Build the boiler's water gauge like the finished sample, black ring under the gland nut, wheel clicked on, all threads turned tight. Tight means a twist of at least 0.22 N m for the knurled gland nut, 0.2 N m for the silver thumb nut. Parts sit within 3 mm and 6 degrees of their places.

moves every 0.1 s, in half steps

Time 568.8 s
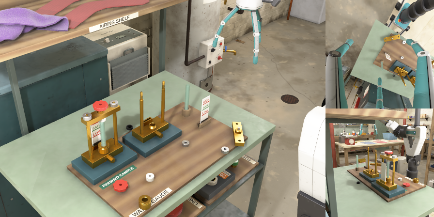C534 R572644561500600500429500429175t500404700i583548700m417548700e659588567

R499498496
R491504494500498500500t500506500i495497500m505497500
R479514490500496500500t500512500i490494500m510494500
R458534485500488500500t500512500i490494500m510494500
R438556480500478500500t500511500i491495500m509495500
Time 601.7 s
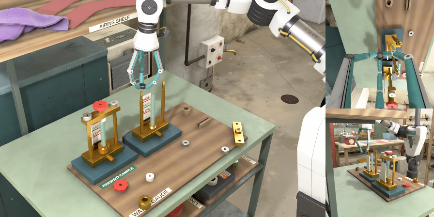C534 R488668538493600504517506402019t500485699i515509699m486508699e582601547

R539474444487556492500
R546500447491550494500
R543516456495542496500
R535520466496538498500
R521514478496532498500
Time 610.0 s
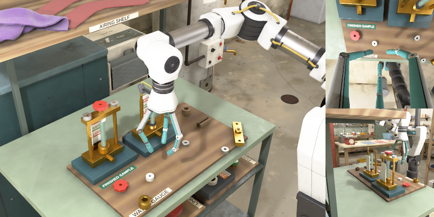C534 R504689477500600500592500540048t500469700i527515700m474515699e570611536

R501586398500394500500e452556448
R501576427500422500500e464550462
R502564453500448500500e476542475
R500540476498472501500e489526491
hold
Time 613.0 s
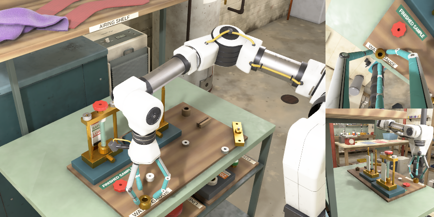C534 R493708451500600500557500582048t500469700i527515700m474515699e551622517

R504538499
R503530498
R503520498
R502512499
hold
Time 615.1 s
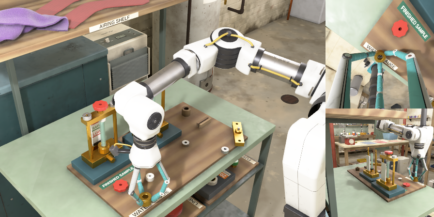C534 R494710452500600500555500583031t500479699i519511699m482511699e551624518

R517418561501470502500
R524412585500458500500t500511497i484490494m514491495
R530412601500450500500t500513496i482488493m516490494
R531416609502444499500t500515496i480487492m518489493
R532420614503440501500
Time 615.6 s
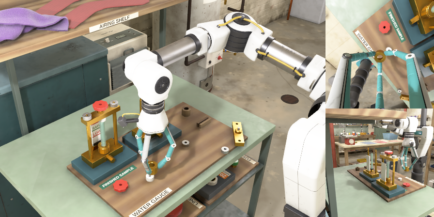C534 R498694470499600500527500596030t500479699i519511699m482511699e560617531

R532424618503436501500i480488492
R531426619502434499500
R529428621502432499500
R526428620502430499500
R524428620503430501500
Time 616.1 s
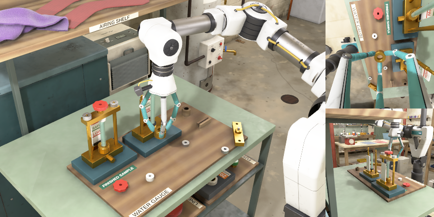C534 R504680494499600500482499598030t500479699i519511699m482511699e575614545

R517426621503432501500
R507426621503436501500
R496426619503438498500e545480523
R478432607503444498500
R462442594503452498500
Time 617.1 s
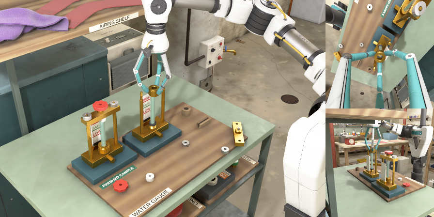C534 R497667528499600502430498571030t500479699i519511699m482510699e583612551

R497540499
R499528498
R501514497
hold
hold
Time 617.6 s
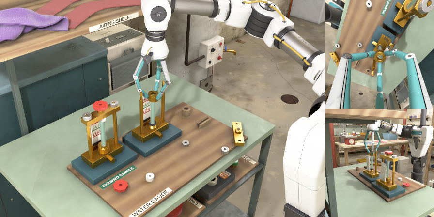C534 R497672528498600502429497571030t500479699i519511699m482510699e583614552

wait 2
R499498498
R497498499499500498500
R497500499
R496504498
R498508497
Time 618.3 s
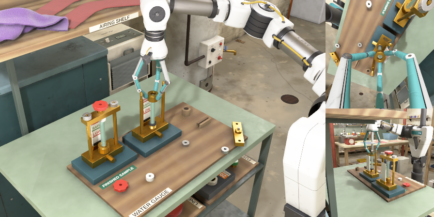C534 R497673528499600501429498571030t500479699i519511699m482510699e582615552

R499512496
R501514497
R501510497
hold
hold
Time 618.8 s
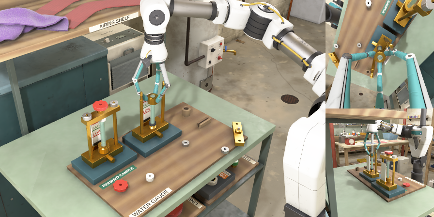C534 R497675528499600501429498571030t500479699i519511699m482510699e582616552

hold
R501518497
R501538497
R501560497
R501572497
R499576496
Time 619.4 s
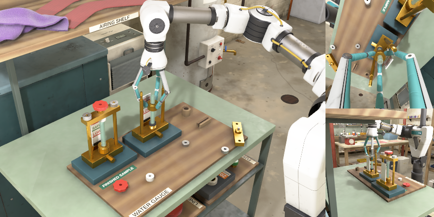C534 R497683528499600501429498571030t500479699i519511699m482510699e582620553

R501572497
R501558494
R502542496
R501524497
R501512497
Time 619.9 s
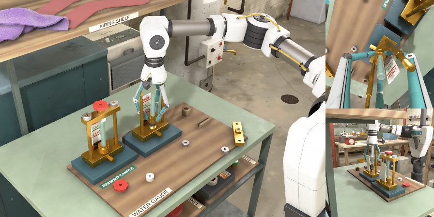C534 R497694528499600501429498571030t500479699i519511699m482510699e582626555

hold
hold
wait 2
R501502497
R501506497
R501510497
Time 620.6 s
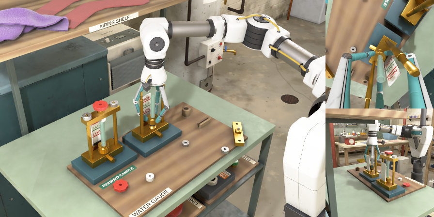C534 R497696528499600501429498571030t500479699i519511699m482510699e582627555

R501512497
R499514496
R499514496t500514496m519487492
R499512496
R501508497
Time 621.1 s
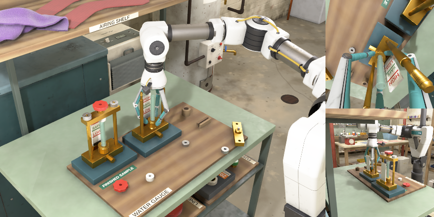C534 R497699528499600501429498571030t500479699i519511699m482510699e582628555

hold
hold
hold
R502500496500510500500
R502498496500522500500
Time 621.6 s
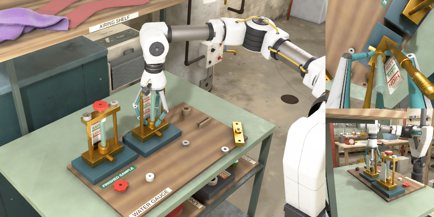C534 R497699528499600501431498572030t500479699i519511699m482511699e582628555

R502498496500530500500
R501498497500532500500
R501498497500524500500
hold
Ri479490492m517486492
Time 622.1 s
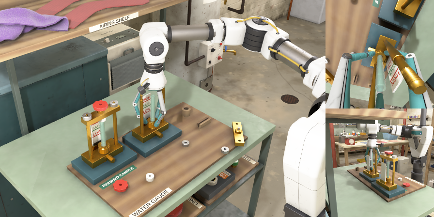C534 R497699528499600501443499582030t500479699i520510699m482511698e582628555

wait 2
R502500496t500510497i484492495m513489495
Rt500503499i495497498m505496498
Rt500499500i501500500m500501500
Rt500499500i501500500m499500500
R499498496t500498500i501500500m498500500
Rt500497500i501501500m498500500
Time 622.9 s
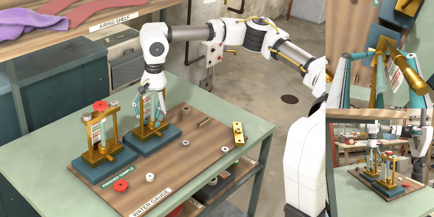C534 R497699528499600501444499583035t500477699i522512699m480512699e582628555

Rt500496500i503502500m497502500
hold
Ri501500500
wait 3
R501476497
R501454497
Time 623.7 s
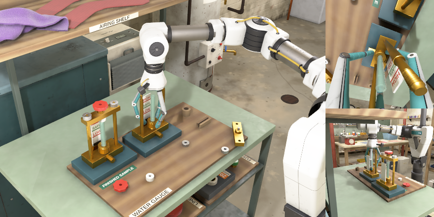C534 R497699528499600501444499583041t500473699i524513699m478514699e582628555

R501422497e500458493
R501404497t500499500i500501500m499500500
R501388497m498500500
R502384496t500499501m498500501
R503384493505498504500t500499501
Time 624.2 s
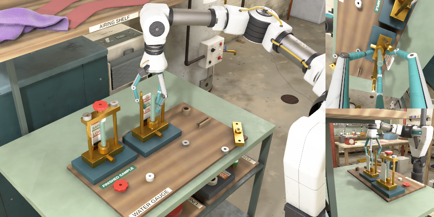C534 R497681528499600501444498583043t500472699i524514699m476514699e582619553

R508392490511496509500i501501500
R519416478520494518500
R532446466528492527500
R548486450543486538500
R564520434557482548500
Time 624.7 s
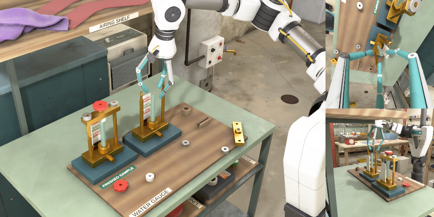C534 R500666525485598515442479579045t500471700i525514699m475514700e589608554

R575546422566480554500
R581558416569480555500
R567556428555482545500e492460474
R546550447538488530500
R526532470520494515500
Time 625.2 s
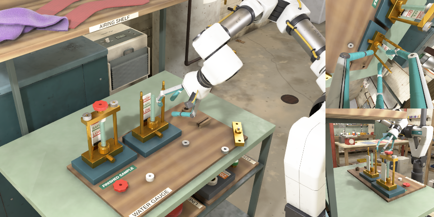C534 R511674514452574548449433553045t500471700i525514699m475514700e592600552

R513518487
hold
hold
hold
hold
Rt500504501i499500501m501500501
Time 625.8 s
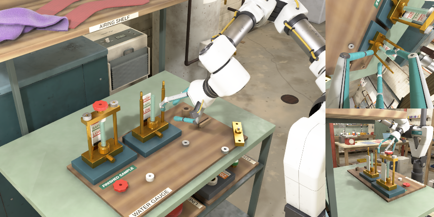C534 R512677513450571550450429550044t500472700i525514699m475514700e590599550

Rt500528503i493498503m506496505
Rt500560499i482494511m513492510
Rt500583482i475492512m519488510
Rt500573471i479493507m518489506
Rm511493502
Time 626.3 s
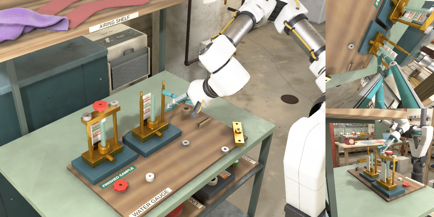C534 R512677513450571550450429550044t500570681i502508713m493502713e590599550

Ri497499500
Rt500496503i496498499m506498499
Rt500476517i489492489m505499492
Rt500454523i502496469m500503471
Rt500441517i511499446m494508446
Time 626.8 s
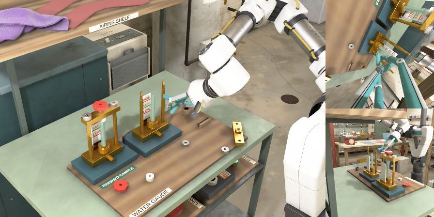C534 R512677513450571550450429550023t500539697i497506692m503493689e590599550

Rt500452507i518503447m487514451
Ri512503466
Rt500476507m497508488
Rt500494501i502501496m496503494
Rt500497500
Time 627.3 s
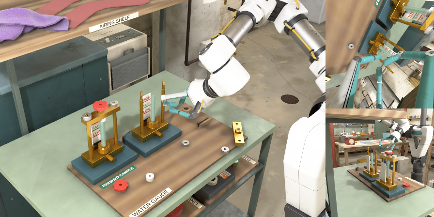C534 R512677513450571550450429550008t500501700i513508647m487507648e590599550

R502506499m499502496
R502526503
R503550512
R505574521
R503588532
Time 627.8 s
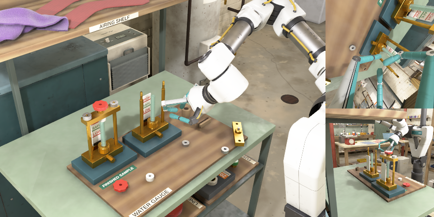C534 R513685516450571550450429550008t500500700i514508646m487508646e590603552

R498594543
R486586553
R471570564
R465550565
R465530558
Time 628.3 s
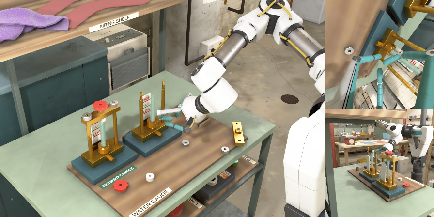C534 R509700527450571550450430550008t500500700i514508646m487508646e592613557

R473516542
R483504524
hold
hold
hold
hold
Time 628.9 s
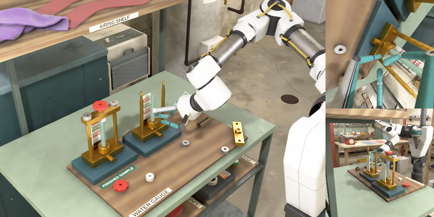C534 R506701532450571550450429550008t500500700i514508646m487508646e594615559

R478498493
R460498488
R465498478501498502500
R481498469
R493498461
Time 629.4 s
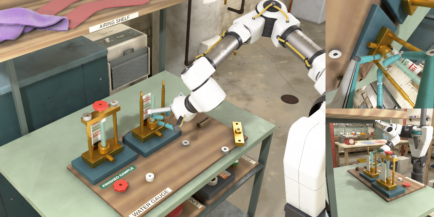C534 R502702530450570551450429550008t500500699i514508646m487508646e590615557

R486496451
R473496453
R458498463
R451500485t500503500
R456500499
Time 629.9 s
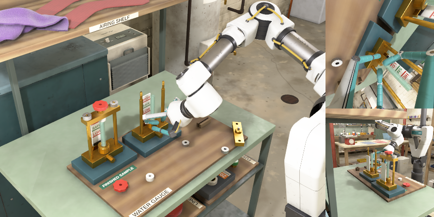C534 R497701522450571550450429550010t500497701i514508646m487508646e583616552

R466500492t500504499
R484498477t500505499
R532496476t500503499
R574496491500500500500t500499500
R579498538
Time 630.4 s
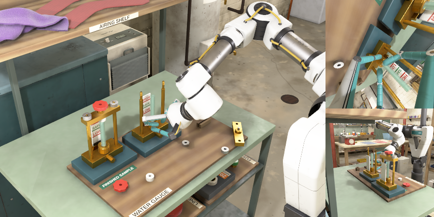C534 R500701521449570550450429550009t500501700i514508646m487508646e582616552

R556498578
R511500573
R478500539
R473498496
R482498471
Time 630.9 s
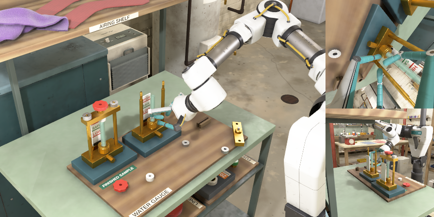C534 R502702531450571550450429550008t500500700i514508646m487508646e591616557

R492498460
R487498453e470496481
R472496456
R459498468
R454500486
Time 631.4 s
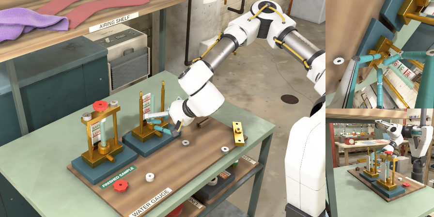C534 R499701523450571550450429550010t500497700i514508646m487508646e584615553

R456500499
R464500490t500504499
R484498477t500505499
R532498476
R574496491t500501500
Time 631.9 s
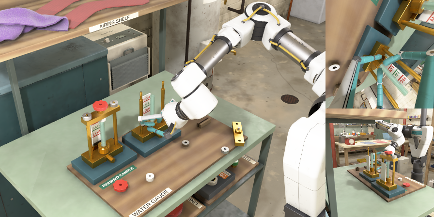C534 R496702520450571550450429550009t500502699i514508646m487508646e580616551

R579498538t500499500
R555498576t500498500
R511500573
R475500539
R472500498
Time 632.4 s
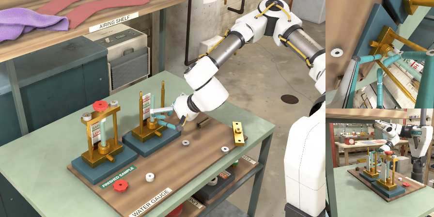C534 R502702531449571550450429550008t500500699i514508646m487508646e592615558

R484498472
R493498461
R488496455
R472496456
R460498467
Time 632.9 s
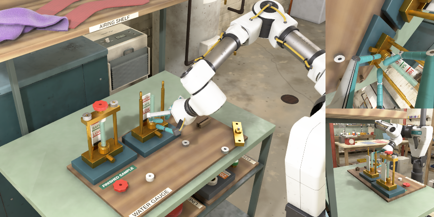C534 R501701525450571550450429550010t500498700i514508646m487508646e586615554

R454500486t500502500
R457500498t500504500
R464500490
R484500477t500506499
R530498477
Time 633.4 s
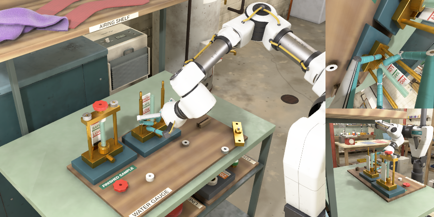C534 R494702522450571550450429550009t500502700i514508646m487508646e580616551

R574496491t500500499
R579496538t500498500
R556498578
R511500573
R475500539
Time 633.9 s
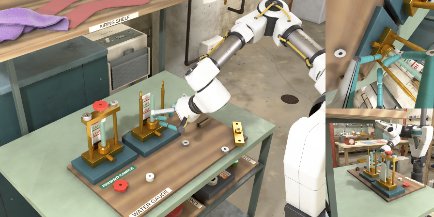C534 R504702530449570550450429550008t500500700i514508646m487508646e591615557

R472498498
R484498472
R493498461
R488498455
R474498455
